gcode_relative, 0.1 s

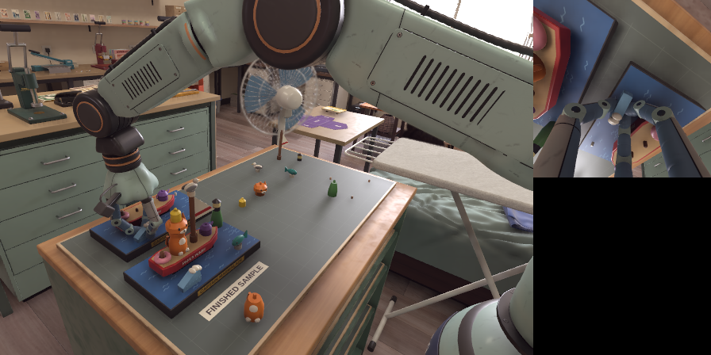R 629 120 45, -4 -12 -99, 100 4 -5, 7, tips 0 -17 145, 6 7 143, -5 7 143. Base. Camera 136 399 433, 52 -73 -44, -80 -60 6

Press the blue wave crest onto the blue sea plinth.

G91 G1 X0.0 Y0.0 Z0.0 A0.0 B0.0 C0.0 S14.9
M100 (thumb) 0.0 -0.9 1.4
M100 (index) -0.5 1.1 0.5
M100 (middle) -0.1 0.0 1.3
